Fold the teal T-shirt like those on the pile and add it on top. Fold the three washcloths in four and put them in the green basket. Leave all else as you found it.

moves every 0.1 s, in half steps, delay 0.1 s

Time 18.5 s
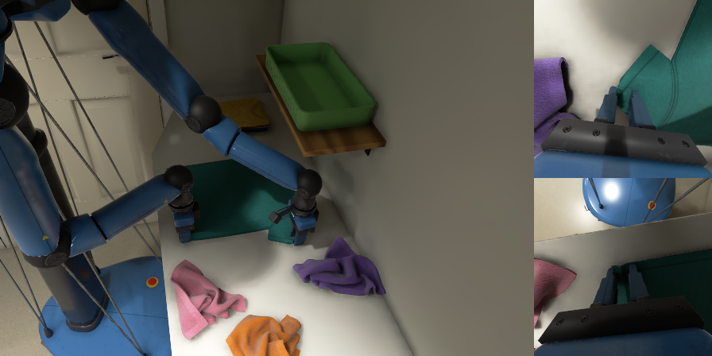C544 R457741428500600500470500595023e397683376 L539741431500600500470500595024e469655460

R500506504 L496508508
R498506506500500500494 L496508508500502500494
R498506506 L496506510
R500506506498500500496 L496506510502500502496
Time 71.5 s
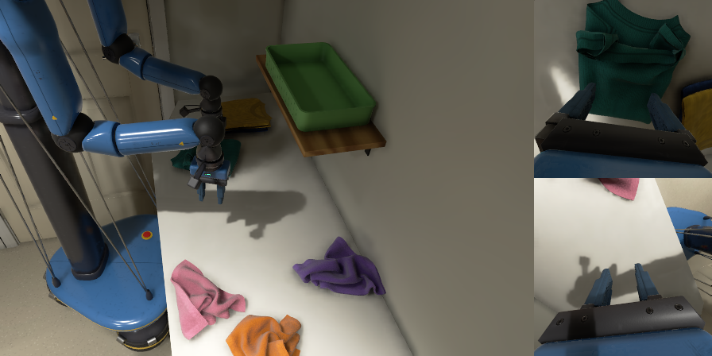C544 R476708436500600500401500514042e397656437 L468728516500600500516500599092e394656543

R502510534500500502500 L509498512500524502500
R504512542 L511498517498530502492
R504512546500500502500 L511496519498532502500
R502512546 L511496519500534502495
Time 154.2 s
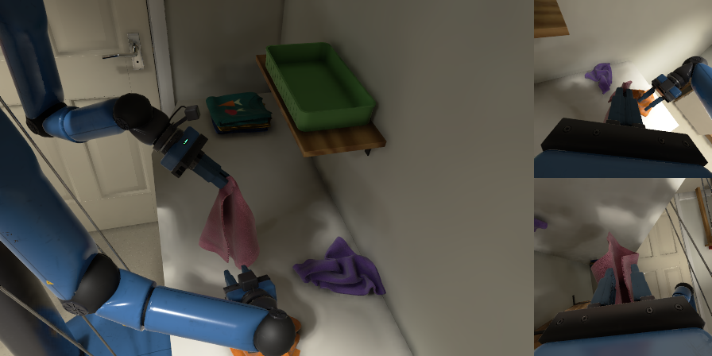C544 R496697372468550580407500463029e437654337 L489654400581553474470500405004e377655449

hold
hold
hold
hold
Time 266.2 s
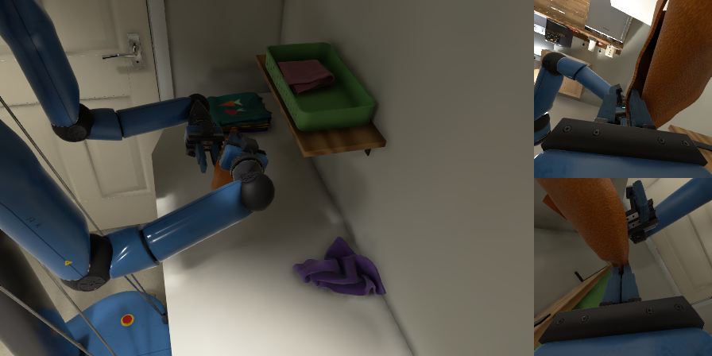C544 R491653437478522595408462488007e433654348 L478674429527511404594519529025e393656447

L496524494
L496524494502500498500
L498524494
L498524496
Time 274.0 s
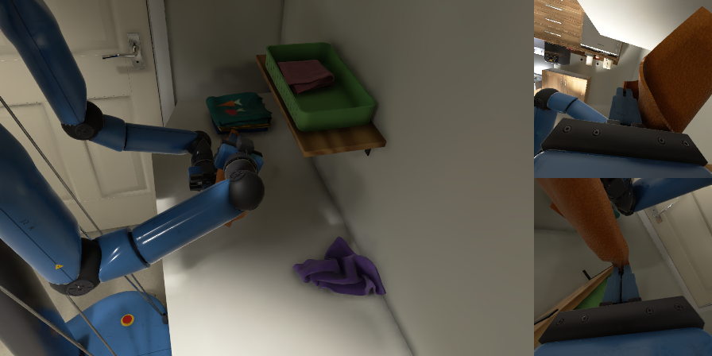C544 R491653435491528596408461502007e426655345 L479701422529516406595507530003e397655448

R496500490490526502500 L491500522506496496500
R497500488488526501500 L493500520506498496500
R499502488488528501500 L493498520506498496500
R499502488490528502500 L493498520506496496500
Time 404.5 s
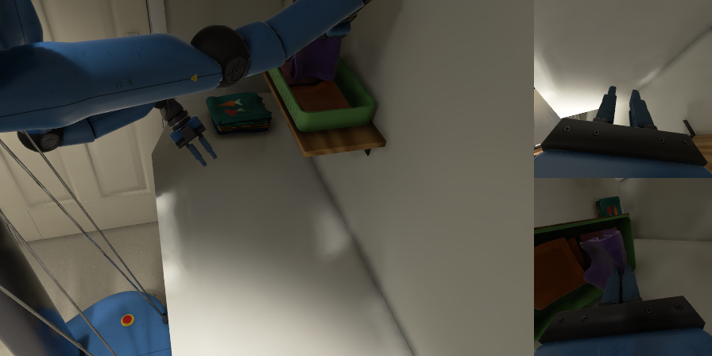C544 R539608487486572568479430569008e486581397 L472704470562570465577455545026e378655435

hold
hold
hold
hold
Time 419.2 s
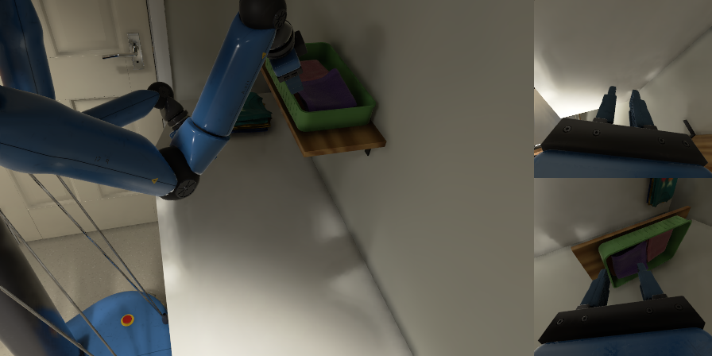C544 R520614438533580551466460585050e465632379 L472704470562571465577455545026e378655435

R452530456499504488517
R446532451499504486500
R450536452499504486504
R456544456496504490500
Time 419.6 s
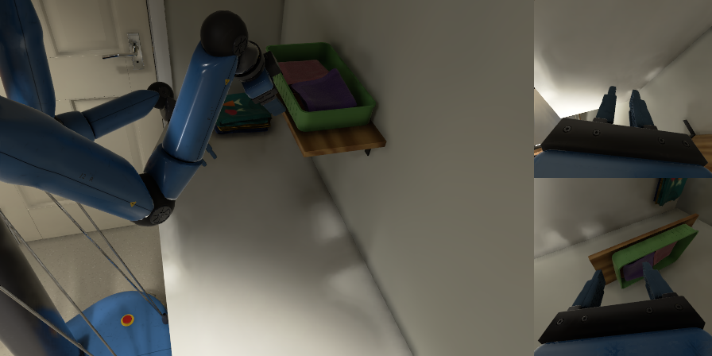C544 R509621428542576549464464586071e452643371 L472703470562570465577455545026e378655435

R460550458494504494500
R466558458492502496500
R472564461490502500504
R472566463488504501500
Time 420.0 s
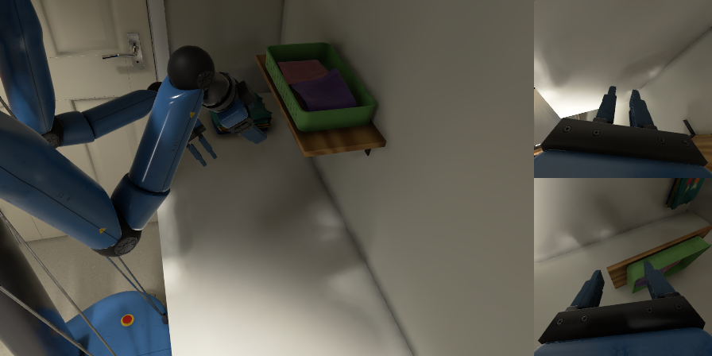C544 R501633419546577544465470589075e438651360 L472703470562570465577455545026e378655435

R472566463488502501500
R472566463490502502500
R474566463490504502504
R474566463488502501500
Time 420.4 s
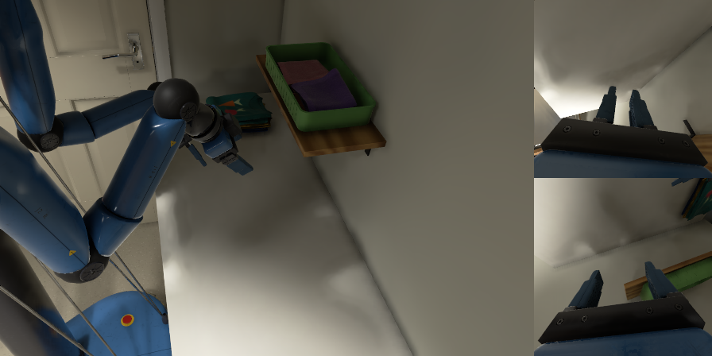C544 R495648410546581536467477592079e426655348 L472703470562570465577455545026e378655435

R474564463488502501500
R479552469492502502500
R485536479494502500500
R492518490
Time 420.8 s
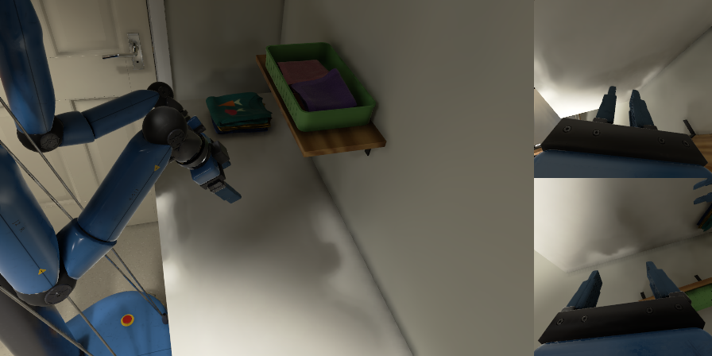C544 R490661403546584530469484594079e416656340 L472703470562570465577454545026e378655435

R498506498
hold
hold
hold
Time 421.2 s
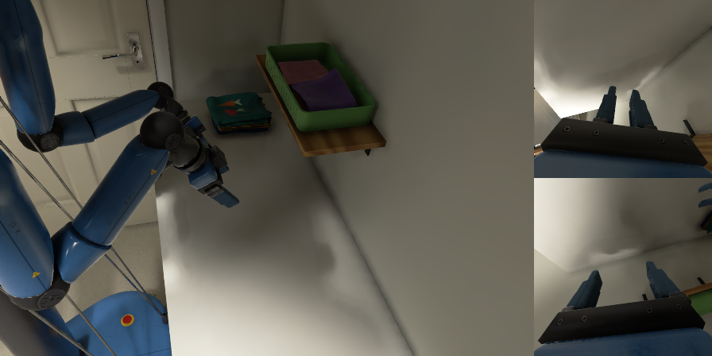C544 R490661403546584530469484594079e416656339 L472704470562570465577455545026e378655435

hold
hold
hold
hold
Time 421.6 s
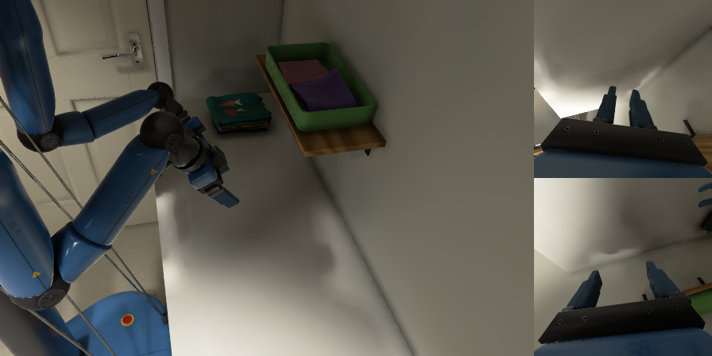C544 R490661403546584530469484594079e416656339 L472703470562570465577455545026e378655435

hold
hold
hold
hold
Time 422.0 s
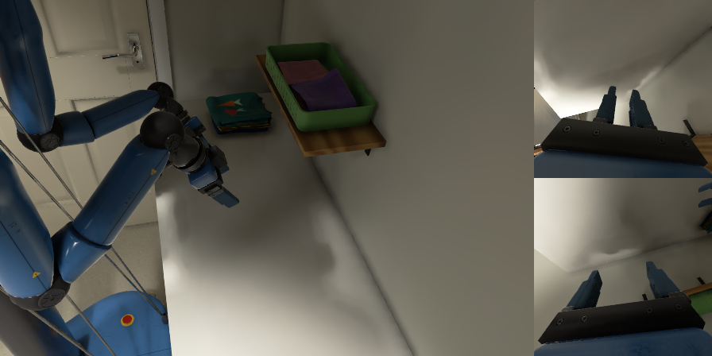C544 R490661403546584530469484594079e416656339 L472703470562570465577455545026e378655435

done
